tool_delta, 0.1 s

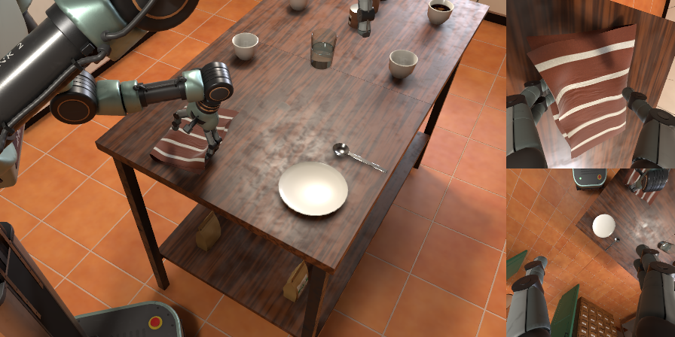R 131 359 636, 0 100 0, -21 0 98, 126, tips 0 -75 146, 12 74 147, -12 74 147. L -175 914 893, -35 93 12, -78 -36 51, 98, tips 0 56 145, 12 -61 145, -12 -57 145. Camera 951, -1 76 65, 100 1 0

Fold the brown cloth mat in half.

R500500501500500500500 L501497507497501500512t500500500i500496500m500482497
